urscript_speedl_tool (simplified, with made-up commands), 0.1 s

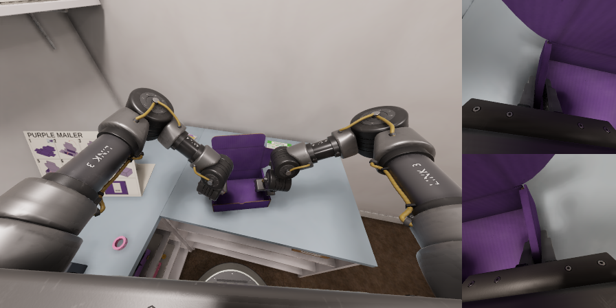R 150 639 370, -4 91 41, 100 0 10, 9. L -78 627 356, -6 88 47, 100 3 8, 15. Base. Head 3 48. Camera 661, 0 74 67, 100 0 0

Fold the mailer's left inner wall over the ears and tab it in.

right: speedl(in_tool([0.000, 0.000, 0.000, 0.00, 0.00, 0.00]), a=5)
right: rq_move(255)
left: speedl(in_tool([-0.001, 0.001, -0.003, -0.21, 0.06, -0.03]), a=5)
left: rq_move(239)
set_base([-0.001, 0.000, 0.01])
set_head([0.00, 0.00])
